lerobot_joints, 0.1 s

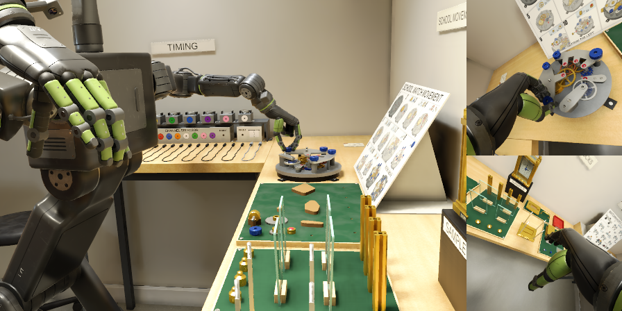R joints -18 79 60 116 86 -97 16, 347 -456 256, 0 0 -100, 100 0 0, 96, tips 15 -12 123, 21 106 124, 4 106 125, -13 107 122, -28 104 102. L joints 105 108 -109 124 54 -65 54, 347 496 64, 0 0 -100, -87 -49 0, 13, tips 24 -33 123, 24 -63 125, 5 -59 124, -10 -41 60, -21 -40 55. Torso joints 431. Base. Camera 683 -835 344, -36 91 -21, 93 35 -5
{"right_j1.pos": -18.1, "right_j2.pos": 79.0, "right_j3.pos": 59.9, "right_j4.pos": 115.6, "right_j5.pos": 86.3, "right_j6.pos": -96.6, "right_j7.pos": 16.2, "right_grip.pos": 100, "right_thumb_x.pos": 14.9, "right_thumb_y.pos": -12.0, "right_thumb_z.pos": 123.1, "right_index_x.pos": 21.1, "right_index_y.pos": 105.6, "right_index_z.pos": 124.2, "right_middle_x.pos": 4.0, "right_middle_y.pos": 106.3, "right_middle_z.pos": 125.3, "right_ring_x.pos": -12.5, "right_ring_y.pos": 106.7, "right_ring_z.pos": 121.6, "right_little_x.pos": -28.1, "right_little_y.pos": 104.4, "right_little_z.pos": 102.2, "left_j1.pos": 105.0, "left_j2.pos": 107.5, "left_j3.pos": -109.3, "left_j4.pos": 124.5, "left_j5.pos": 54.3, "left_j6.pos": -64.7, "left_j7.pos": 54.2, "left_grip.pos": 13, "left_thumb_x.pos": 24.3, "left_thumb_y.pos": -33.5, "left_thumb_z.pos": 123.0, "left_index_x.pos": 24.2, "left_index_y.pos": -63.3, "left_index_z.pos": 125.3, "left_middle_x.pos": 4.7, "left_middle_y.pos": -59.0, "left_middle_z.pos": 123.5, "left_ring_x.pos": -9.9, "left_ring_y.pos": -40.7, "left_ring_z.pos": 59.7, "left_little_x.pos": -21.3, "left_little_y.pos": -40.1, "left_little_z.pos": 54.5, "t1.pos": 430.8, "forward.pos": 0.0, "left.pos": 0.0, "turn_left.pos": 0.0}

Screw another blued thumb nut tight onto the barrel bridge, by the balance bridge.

{"right_j1.pos": -18.1, "right_j2.pos": 79.1, "right_j3.pos": 59.9, "right_j4.pos": 115.5, "right_j5.pos": 86.3, "right_j6.pos": -96.6, "right_j7.pos": 16.1, "right_grip.pos": 100, "right_thumb_x.pos": 14.9, "right_thumb_y.pos": -12.0, "right_thumb_z.pos": 123.1, "right_index_x.pos": 21.1, "right_index_y.pos": 105.6, "right_index_z.pos": 124.2, "right_middle_x.pos": 3.9, "right_middle_y.pos": 106.3, "right_middle_z.pos": 125.3, "right_ring_x.pos": -12.6, "right_ring_y.pos": 106.7, "right_ring_z.pos": 121.6, "right_little_x.pos": -28.2, "right_little_y.pos": 104.3, "right_little_z.pos": 102.2, "left_j1.pos": 104.7, "left_j2.pos": 110.1, "left_j3.pos": -108.1, "left_j4.pos": 120.9, "left_j5.pos": 65.4, "left_j6.pos": -55.9, "left_j7.pos": 31.4, "left_grip.pos": 0, "left_thumb_x.pos": 14.8, "left_thumb_y.pos": -59.1, "left_thumb_z.pos": 112.0, "left_index_x.pos": 21.1, "left_index_y.pos": -45.7, "left_index_z.pos": 118.8, "left_middle_x.pos": 5.1, "left_middle_y.pos": -50.6, "left_middle_z.pos": 119.8, "left_ring_x.pos": -10.0, "left_ring_y.pos": -41.3, "left_ring_z.pos": 57.9, "left_little_x.pos": -21.3, "left_little_y.pos": -41.1, "left_little_z.pos": 52.5, "t1.pos": 430.3, "forward.pos": 0.1, "left.pos": -0.1, "turn_left.pos": 0.0}
